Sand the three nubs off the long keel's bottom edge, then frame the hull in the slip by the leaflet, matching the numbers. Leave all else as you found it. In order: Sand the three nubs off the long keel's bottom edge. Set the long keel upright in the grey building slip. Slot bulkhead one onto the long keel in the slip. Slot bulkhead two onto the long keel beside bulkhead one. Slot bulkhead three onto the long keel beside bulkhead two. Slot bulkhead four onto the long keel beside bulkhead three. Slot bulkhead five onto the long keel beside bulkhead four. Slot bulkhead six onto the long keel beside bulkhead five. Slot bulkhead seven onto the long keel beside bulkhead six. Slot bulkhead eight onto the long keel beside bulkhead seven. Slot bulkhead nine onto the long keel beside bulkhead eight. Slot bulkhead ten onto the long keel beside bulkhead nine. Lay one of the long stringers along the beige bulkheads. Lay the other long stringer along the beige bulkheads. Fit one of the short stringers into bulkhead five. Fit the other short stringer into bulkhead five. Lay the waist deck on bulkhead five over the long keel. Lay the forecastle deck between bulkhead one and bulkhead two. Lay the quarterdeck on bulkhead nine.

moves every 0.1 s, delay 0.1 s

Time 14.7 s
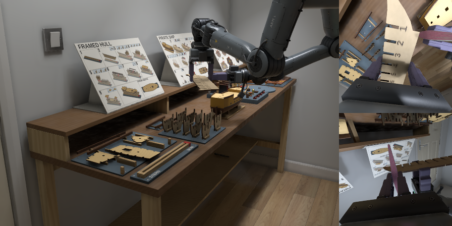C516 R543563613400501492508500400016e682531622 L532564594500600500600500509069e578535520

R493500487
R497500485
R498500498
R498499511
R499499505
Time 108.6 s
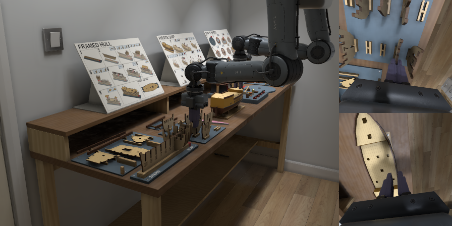C516 R585585654500600499586500449016e657535600 L523599561500600500586500450004e584538499

L494465486500487499500
L493466482500484499500
L492468478500483500500
L490472473500482500500
L489477470500482499500
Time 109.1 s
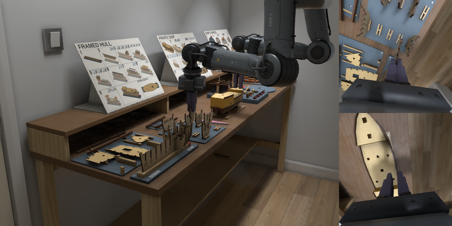C516 R585585654500600499586500449016e657535600 L519581549500600501598500479004e577536486

L490485475500482499500
L493492482499483500500
L494496484499483500500
L493497483500482500500
L493497483500482500500
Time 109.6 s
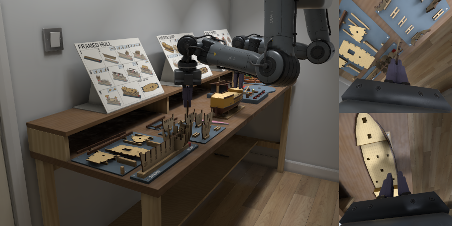C516 R585585654500600499586500449016e657535600 L515577538501600501599499514004e576534481

L493497483499483500500
L493498481499483500500
L493499480500482500500
L492500480500482500500
L492500480500483500500
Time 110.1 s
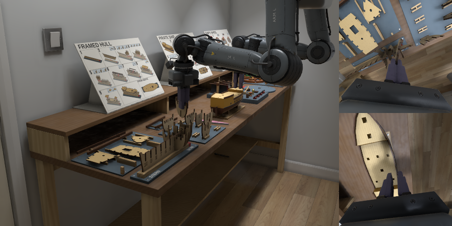C516 R585585654500600499586500449016e657535600 L511577529501600500590499543004e577533478

L492500479500483501500
L492500479499482500500
L492500479499483500500
L491500480500483500500
L493502481500482500500
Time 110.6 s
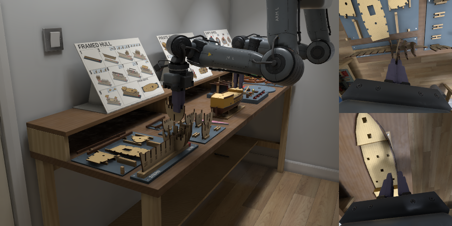C516 R585585654500600499586500449016e657535600 L507577517500600500571500571004e577532477

L493504482500483500500
L493509483499486500500
L495515486499489500500
L497520492500493500500
L499521496
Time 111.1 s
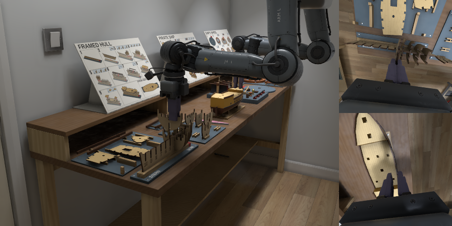C516 R585585654500600499586500449016e657535600 L503583509501600500552499586004e579534482

L500513499
L500504500
hold
hold
hold
hold
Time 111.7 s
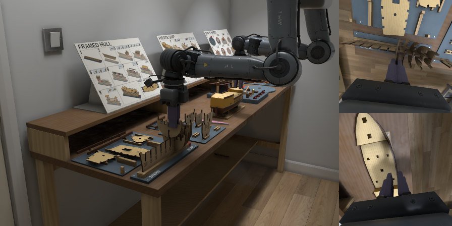C516 R585585654500600500586500449016e657535600 L503587509500600500552500586004e581535486

hold
L500502499500500501500
L500505499
L500511499
L499517500
L500516501
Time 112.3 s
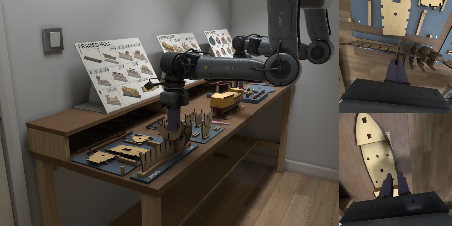C516 R584585654500600500586500449016e657535600 L503591509500600500552500586004e583537492

L500510501
L500508499
L500509499
L500512499
L499514500
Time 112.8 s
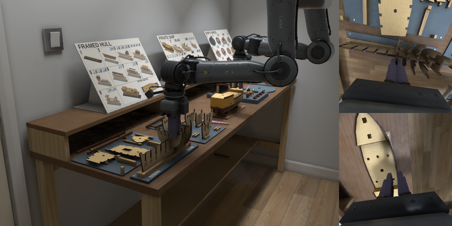C516 R585585654500600500586500449016e657535600 L503598509500600500552500586004e584538501

L499512500
L500508500
hold
hold
hold
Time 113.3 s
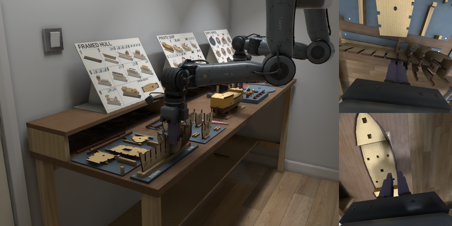C516 R585585654500600500586500449016e657535600 L503601509499600500552500586004e585538508

L500500500500500500512
hold
hold
hold
hold
L500500500
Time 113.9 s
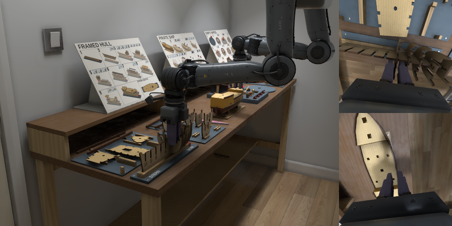C516 R585585654500600499586500449016e657535600 L503601509499600500552500586016e585538508

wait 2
L499486500
L499472501
L501466506500503500500
L504468516500508500500
L506479526500513500500
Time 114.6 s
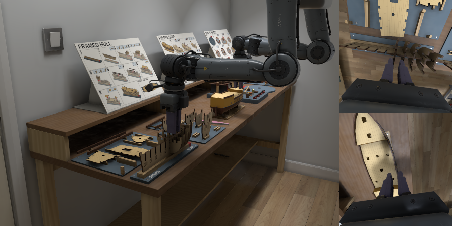C516 R585585654500600499586500449016e657535600 L504587514499600499559501581016e581536487

L507492532500517499500
L507498536501518499500
L506499537501518500500
L507500537501519500500
L507500537500519500500
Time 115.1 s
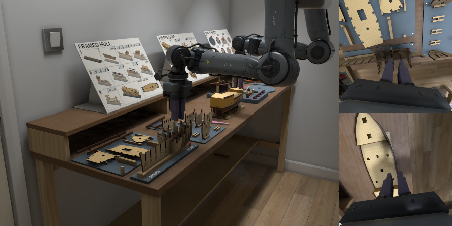C516 R585585654500600500586500449016e657535600 L508586532500600500581500559016e576535486

L507500537500518500500
L506500537500518500500
L507501537501519500500
L507502537501519500500
L507502537500518500500
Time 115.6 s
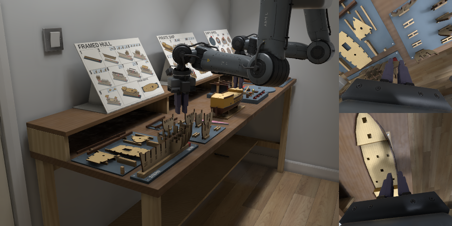C516 R585585654500600500586500449016e657535600 L512586554499600500597501523016e571537492

L506502537500518500500
L507504536501519500500
L508505537501519500500
L507505537500518500500
L506505537500518500500
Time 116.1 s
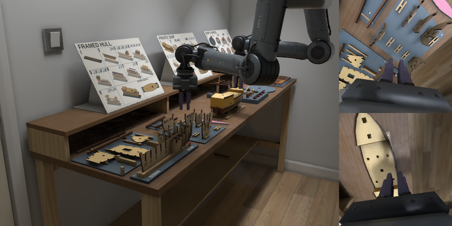C516 R585585654500600500586500449016e657535600 L515589573499600500600501491016e567538504

L507506537500518500500
L507506537501518500500
L506506536501518500500
L507506534500518500500
L506505528500515500500
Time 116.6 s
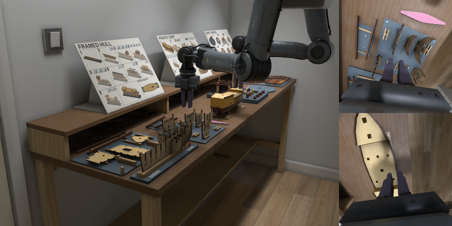C516 R585585654500600500586500449016e657535600 L519592595500600500589500454016e566537519

L503503520500510500500
L502502510
L501500503501501500500
hold
L500500500
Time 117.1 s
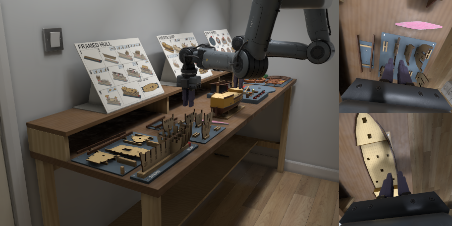C516 R585585654500600500586500449016e657535600 L520593598500600501586501448016e566537523

hold
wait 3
L500509500
L499519500499500499500
L500523500
L499521500
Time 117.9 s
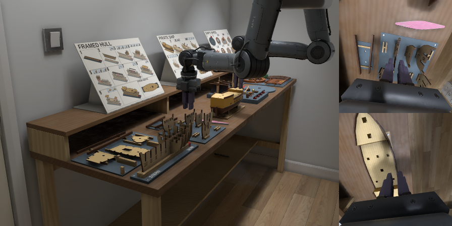C516 R585585654500600500586500449016e657535600 L520599598501600500586499448016e568536526

L500519499
L500516500
L500510501
L500503500
hold
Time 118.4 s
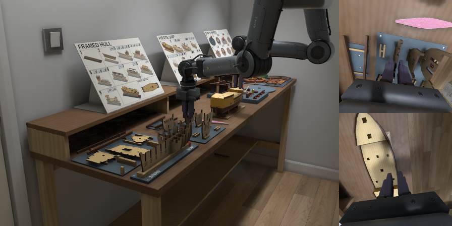C516 R585585654500600500586500449016e657535600 L520607599501600500586499448016e570536528

hold
L500500500500500500484
hold
hold
hold
hold
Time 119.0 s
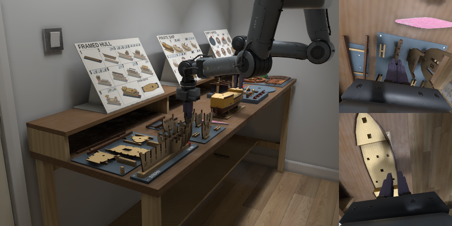C516 R585585654500600499586500449016e657535600 L520607598501600500586499448004e570536528

hold
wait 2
L500487499
L499474496500499500500
L496467485500494500500
L494465473500487500500
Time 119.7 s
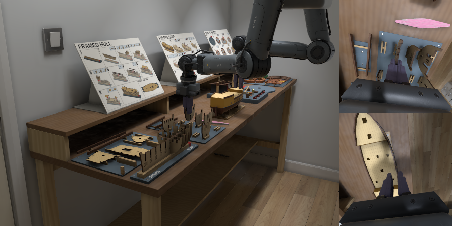C516 R585585654500600500586500449016e657535600 L519597596500600500588500452004e568537523

L494465465500483500500
L493468462499483500500
L491472459499483499500
L491477457500482499500
L492484461500482499500
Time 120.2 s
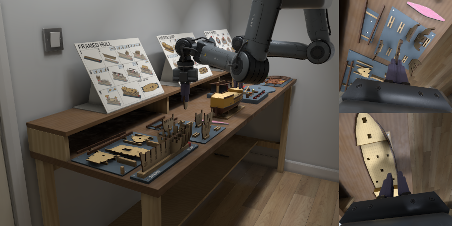C516 R584585654500600499586500449016e657535600 L515580574500600501598500483004e562537503

L493490465499482500500
L492494467499482500500
L492496465500482500500
L493498464500482500500
L493500463500482500500
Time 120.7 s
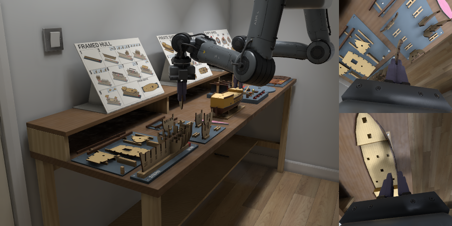C516 R585585654500600499586500449016e657535600 L511577555500600501598500517004e563535490

L492500463500483500500
L492500463499483500500
L492500463499483500500
L491500463500482500500
L492500462500482500500
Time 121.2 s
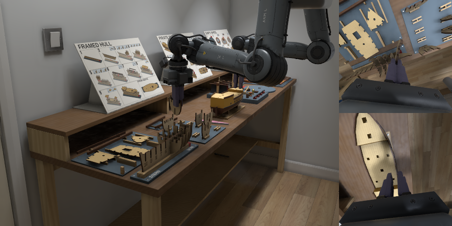C516 R585585654500600499586500449016e657535600 L506577532500600501585499552004e568533481

L492500463499483500500
L492500463499483500500
L492500463500482500500
L492501463500482500500e513501500
L493503464499483500500e513502504
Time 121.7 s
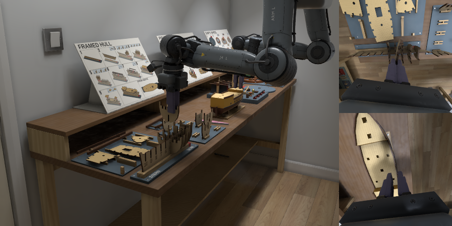C516 R585585654500600499586500449016e657535600 L502577513500600501565499576004e574533478

L494509470499486500500
L495516476500489500500
L497521487500493500500
L499522495
L499514499
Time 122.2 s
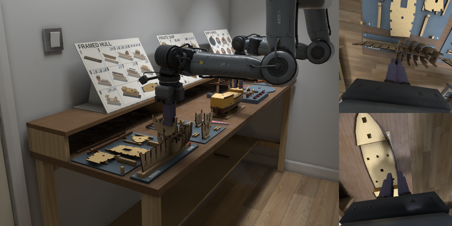C516 R585585654500600500586500449016e657535600 L500585503500600501551499586004e578535486

hold
hold
hold
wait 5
L501502500
L501505500500500501500
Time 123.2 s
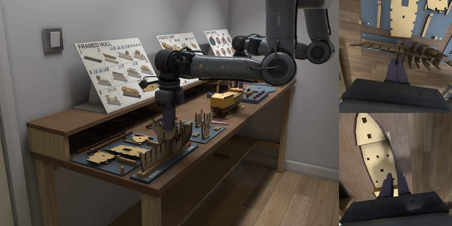C516 R584585654500600499586500449016e657535600 L500587503500600501551499586004e579536488

L501512500
L500517500
L500515500
L500511500
L500509500
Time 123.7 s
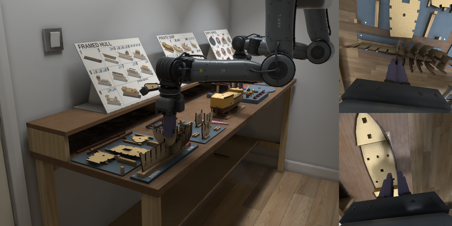C516 R585585654500600500586500449016e657535600 L500594503499600501551500586004e581538498

L500508500
L500511500
L500514500499500500500
L499512500
L500508499
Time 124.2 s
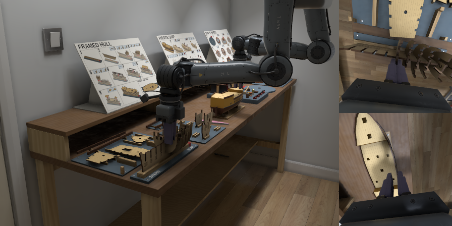C516 R585585654500600500586500449016e657535600 L500600503499600500551500586004e581538507

L500504500
L500501500
hold
hold
L500500500500500500512
